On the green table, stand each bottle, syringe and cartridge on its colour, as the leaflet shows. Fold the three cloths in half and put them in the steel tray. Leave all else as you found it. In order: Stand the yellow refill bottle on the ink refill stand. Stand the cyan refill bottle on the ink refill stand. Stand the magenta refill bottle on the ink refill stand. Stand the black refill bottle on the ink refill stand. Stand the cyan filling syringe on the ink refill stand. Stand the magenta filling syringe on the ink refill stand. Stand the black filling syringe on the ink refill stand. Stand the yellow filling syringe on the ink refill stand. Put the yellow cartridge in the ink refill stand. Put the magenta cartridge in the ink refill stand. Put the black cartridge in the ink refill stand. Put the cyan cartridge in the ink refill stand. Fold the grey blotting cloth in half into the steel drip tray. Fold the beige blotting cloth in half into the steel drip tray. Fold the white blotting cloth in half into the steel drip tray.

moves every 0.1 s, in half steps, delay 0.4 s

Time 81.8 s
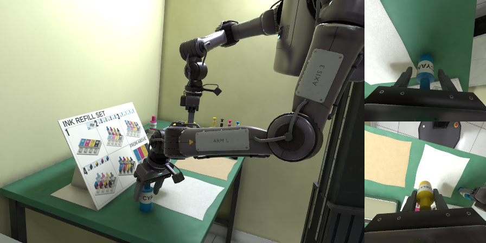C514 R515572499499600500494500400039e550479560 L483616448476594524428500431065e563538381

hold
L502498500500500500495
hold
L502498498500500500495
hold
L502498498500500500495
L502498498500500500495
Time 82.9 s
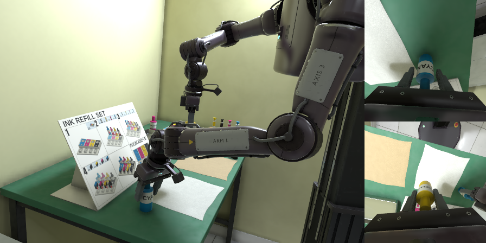C514 R515572499499600500494500400039e550479560 L482616447476594524428500431055e563538381

hold
L502498498502500502495
hold
L504498498500500500495
hold
L502498498500500500495
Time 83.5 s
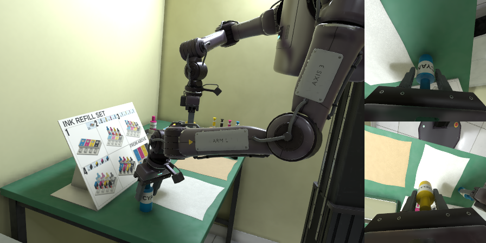C514 R515572499499600500494500400039e550479560 L482616448476594525428500431045e563538381

hold
L502498498500500500495
L502498498500500500504
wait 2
R496500499500500502500 L502490500
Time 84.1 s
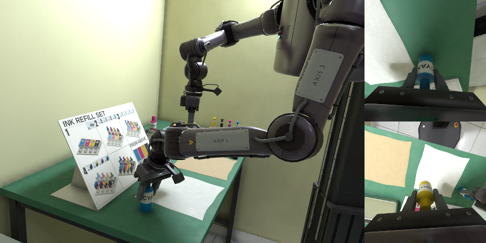C514 R515572499499600500494500400039e550479560 L483616447476594525428500431040e563538381

R490504499501500506500 L502478498
R482508502502500514500 L503462494
R472514503502500520500 L507446491500498500500
R464518504501502524500 L512434484500496500500
R456522505501502528500 L517426478500494500500
R455522508502500530500 L521424471500490500500
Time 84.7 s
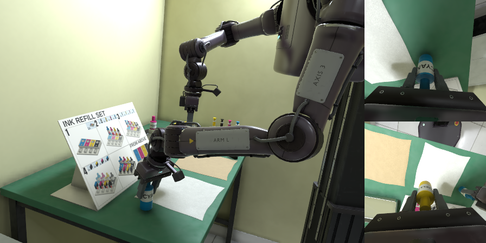C514 R513573500496600500494500400039e550480560 L483612447476594524428500431040e565538381

R455520508501500528500e511506505 L522428465500490500500
R461516507503502526500 L520438465500490500500
R466512504503502522500 L517448472500492500500
R478510503500500516500 L512462480500494500500
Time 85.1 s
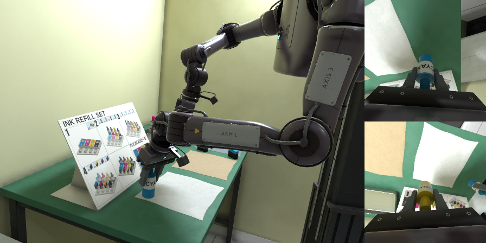C514 R504578501477597501494500400039e553483561 L485598444475594524431500428040e572540380

R486504502499500510500 L509476489
L505488493500498500500
hold
hold
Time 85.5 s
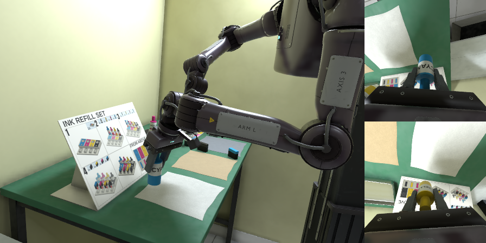C514 R496582503461592503493501400039e555484562 L489585437473594522436500424040e580540384

hold
R502498498
hold
R501498496
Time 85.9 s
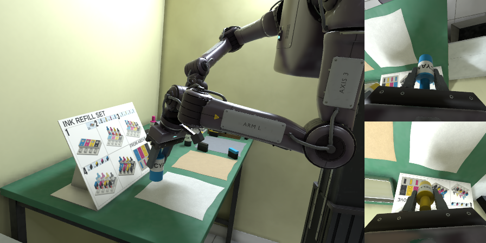C514 R494582503458591503493500400039e556484562 L490583436473594521437500423040e581540385

hold
R501498496
hold
hold
hold
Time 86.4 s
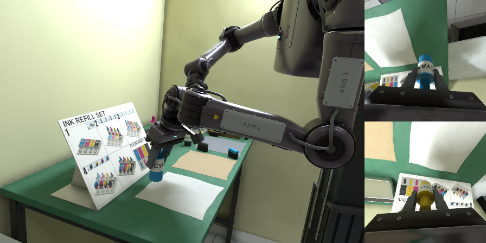C514 R494583503458591503493500400039e555484562 L490583436473594521437500423040e581540385

Re504510498
Re521528504
Re531542502
Re534544502
